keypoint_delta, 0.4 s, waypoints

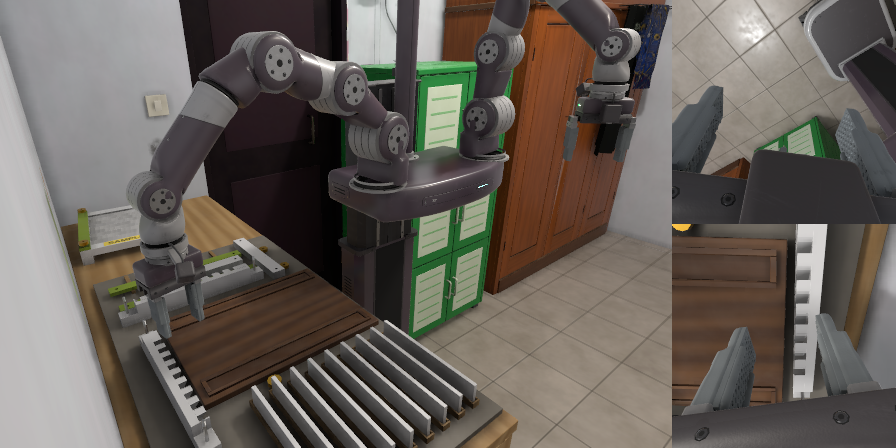R -273 422 584, 0 100 0, -67 1 -74, 50. L 568 237 912, 0 100 0, -98 0 17, 94. Base. Camera 592, -1 39 92, 100 2 0

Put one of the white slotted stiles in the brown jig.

R469506493505501490489499507 L500500500 B500500500
